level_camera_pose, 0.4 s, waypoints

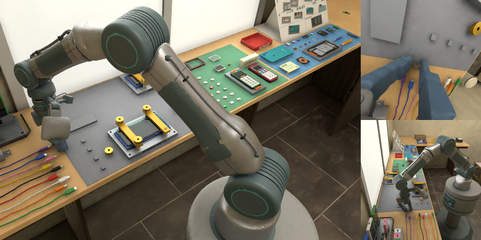R -320 746 654, 15 97 -20, 60 -25 -76, 21. Base. Camera 760, 4 68 73, 100 -6 0
R420686414515597480560475424021 B500500500

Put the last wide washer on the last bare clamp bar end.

R420687414516597480560475424018
